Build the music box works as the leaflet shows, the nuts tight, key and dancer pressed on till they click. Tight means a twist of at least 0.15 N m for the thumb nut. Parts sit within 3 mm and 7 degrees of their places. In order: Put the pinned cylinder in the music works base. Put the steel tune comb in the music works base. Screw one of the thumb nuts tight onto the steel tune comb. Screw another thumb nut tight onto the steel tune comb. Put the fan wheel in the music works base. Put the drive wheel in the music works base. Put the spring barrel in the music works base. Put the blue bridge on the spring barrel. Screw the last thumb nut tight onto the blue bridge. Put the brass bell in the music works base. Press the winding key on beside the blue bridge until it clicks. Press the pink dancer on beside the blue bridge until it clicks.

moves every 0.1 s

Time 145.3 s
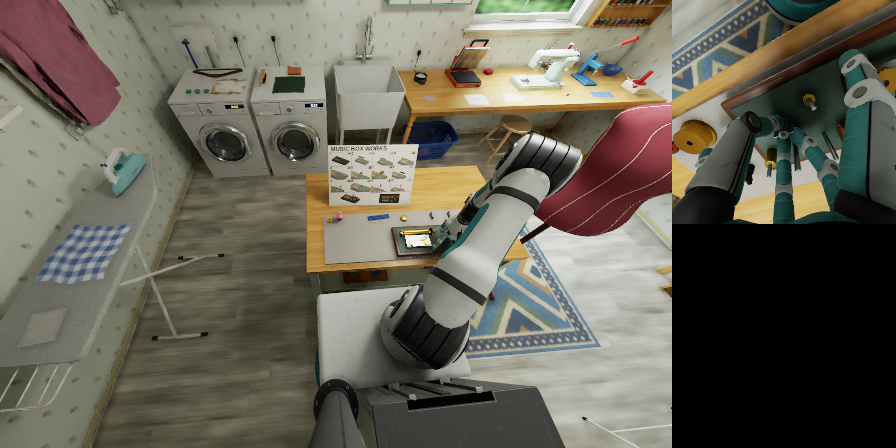C558 R628720371500600500476500597012t500485647i593470643m508511647r492510648l401468640e595574328

R501502502t500497500i510497494m502503500r497504499l491497493
Rt500499500i512496492r498503499l489497491
Ri512496491l493498494
Ri511497492l494498495
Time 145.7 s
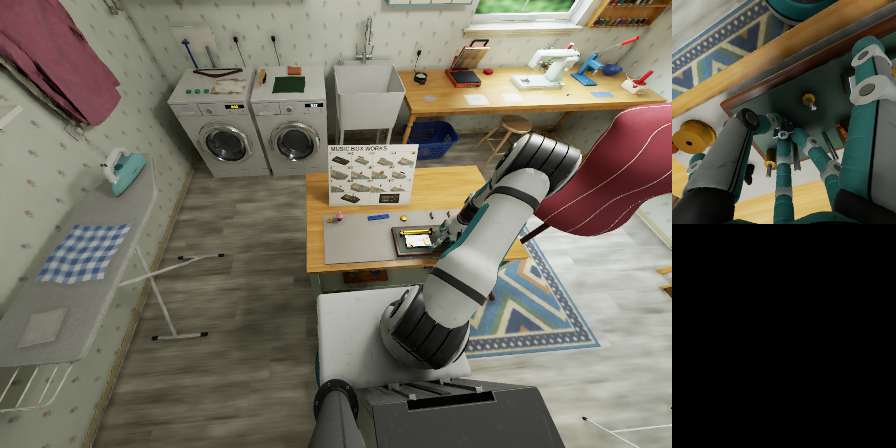C558 R628721371500600500476500597019t500482647i605466635m510514647r490514647l392465633e595574328

Ri508498494l496499496
Ri504499497
Rr501500500
R501500501
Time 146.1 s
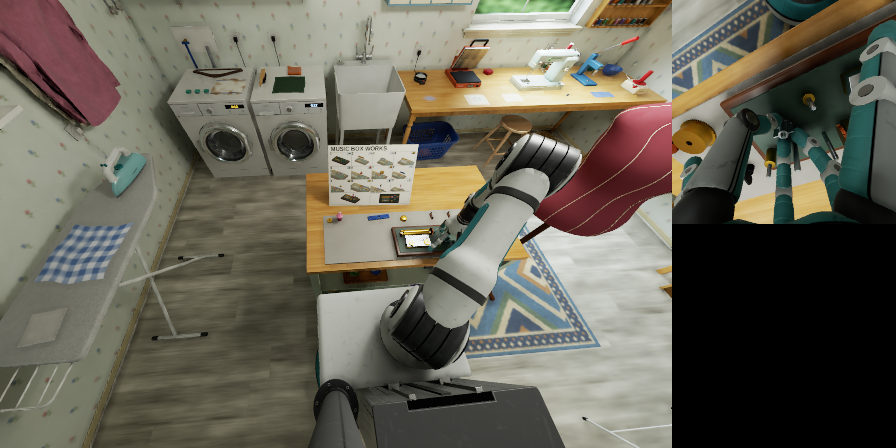C558 R628721371500600500476500597019t500482647i612464630m510514647r490514647l388464630e595574328

R501494501
R503487501500501500500t500499500r499500500
R514478500500507500500t500496500m503504500r497503500
R528474499500515500500t500494500m504505500r496505500
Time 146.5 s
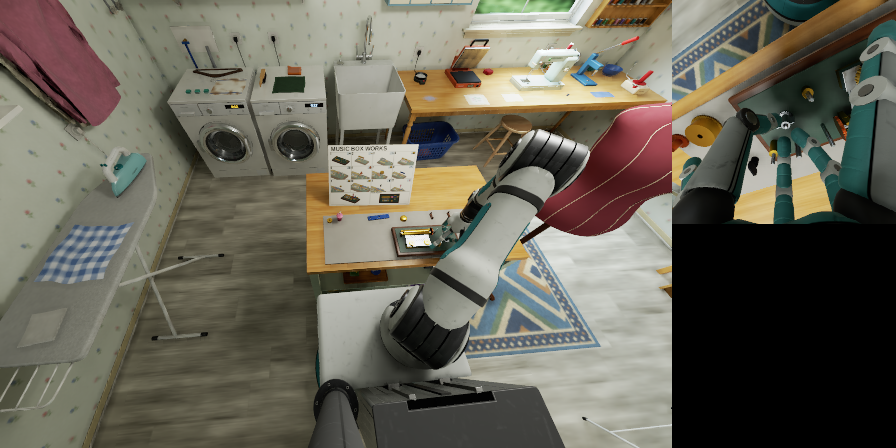C558 R630714370500600500480500598020t500481647i612464630m510514647r489515647l388464629e595570326

R545480498499524500500
R559491497499531500500
R565499496500534500500m501502499
R565502496500534500500
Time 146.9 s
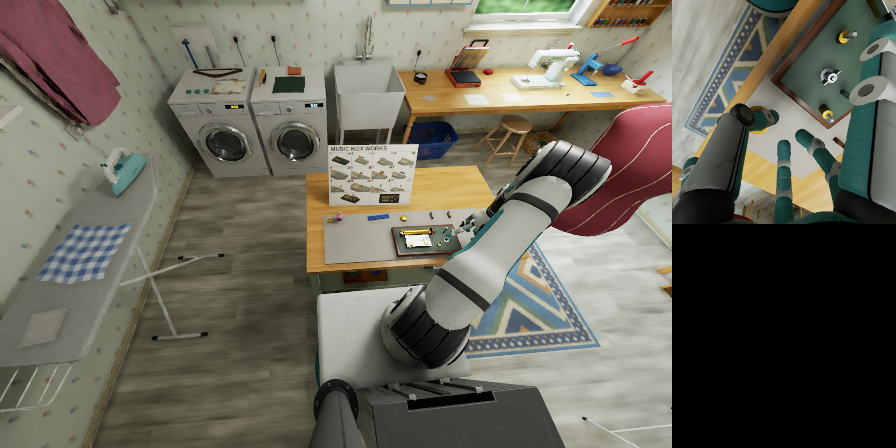C558 R653708369500600500523500597031t500476647i612464630m514519647r486519647l388464629e603574321

R564504496500534500500
R562507496500532500500
R551513497500525499500
R537518499500518499500
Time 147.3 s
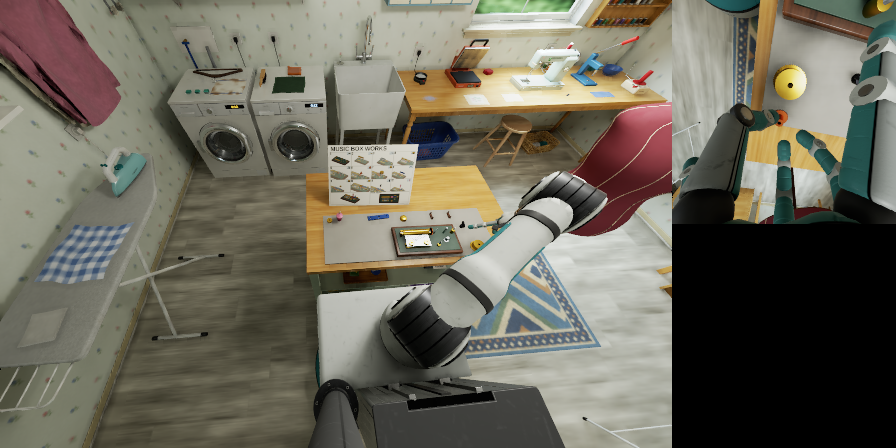C558 R677711366499600500564501577032t500476647i612464630m514520646r486519647l388464629e614590318

R521519501500510499500
R509516502
R503510502
R502506502
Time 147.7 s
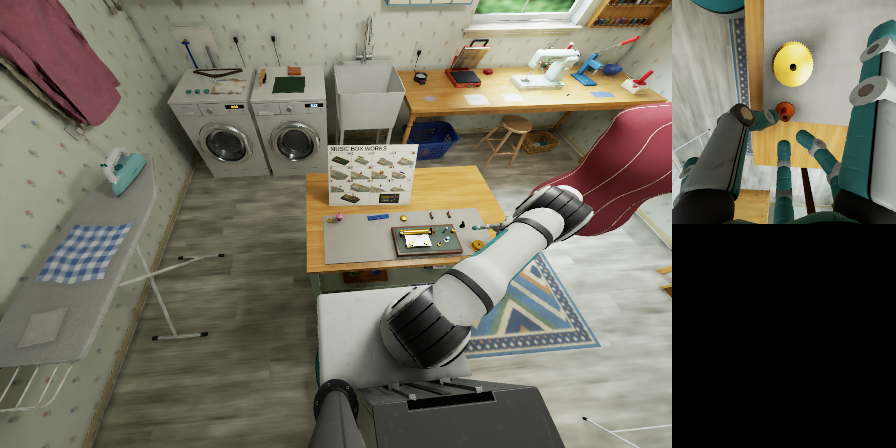C558 R682717366500600500571500571032t500476647i612464630m514520646r486519647l388464629e616598318

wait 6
R502502502
hold
hold
R502509503
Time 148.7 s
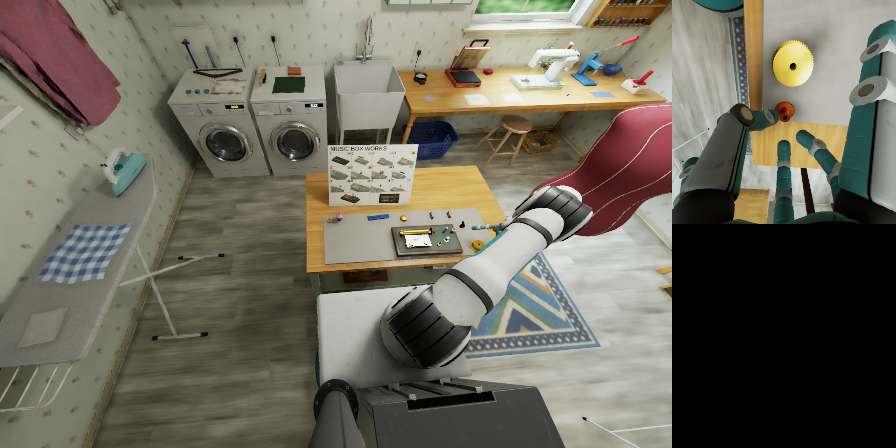C558 R683717366500600500570500571032t500476647i612464630m514520646r486519647l388464629e616598318

R502515503
R502519503
R502518502500501500500t500503500m500499501r501498500
R501516501t500506500m498497501r503496500
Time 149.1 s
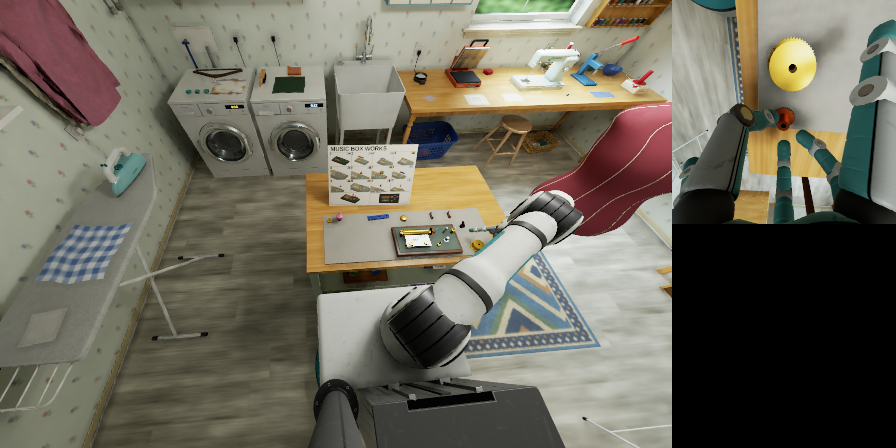C558 R683723366500600500571500571031t500477647i612464630m514520646r486519647l388464629e617604319

R502511502r503496500
R502508502t500506500m497495500r503495500
Rt500506499m496495499r503495499
Rt500506499m496495499r503495499
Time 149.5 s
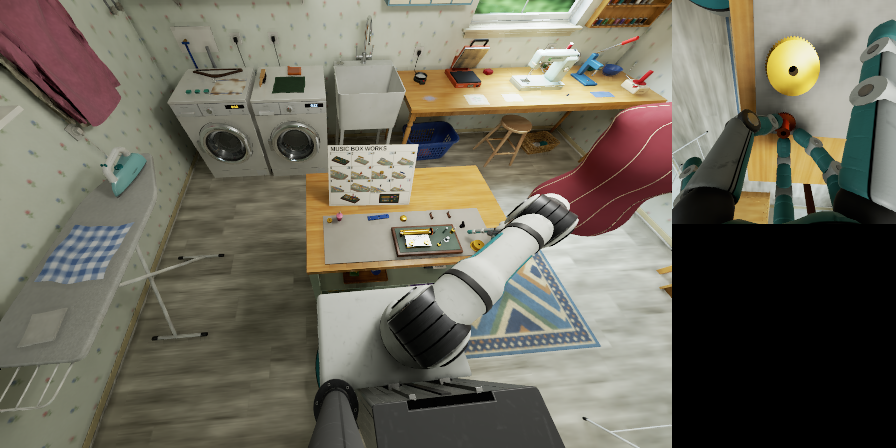C558 R683726366500600500571500570019t500484647i612464630m511515647r490514647l388464629e617606319

Rt500506500m496495500r504496500
Rt500503500m497496500r503496500
Rt500501500m500499500r501499500
Rt500504496m498497497r502497497l501500501
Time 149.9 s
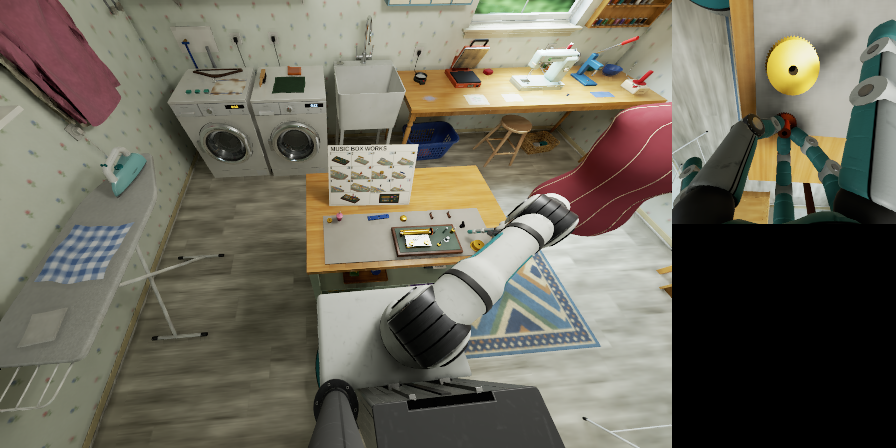C558 R683726366500600500571500571013t500487648i612464630m509512648r491512648l388464629e617606319

Rt500508495i497501503m496495496r504495496l503501503
R502500502t500509495i493502506r505494496l506502505
R502495502i492502507l506502505
R500490502i493502506r504494496l506502505
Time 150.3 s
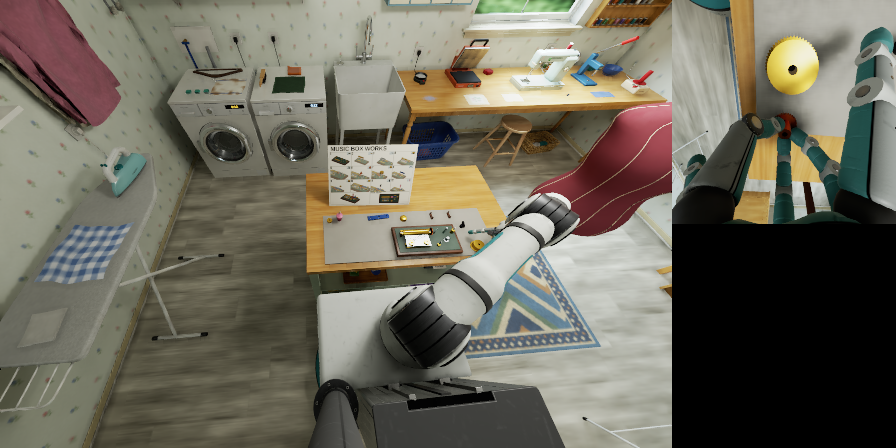C558 R683725366500600500571500571011t500488646i607465634m509512647r492512647l392465633e617605319

R493479503500499500500t500507496i494502505m496495496l506502505
R484470505500498500500i495502504l506502504
R470468508500497500500i496501503l506502504
R457475510499496501500m496495497l506502504
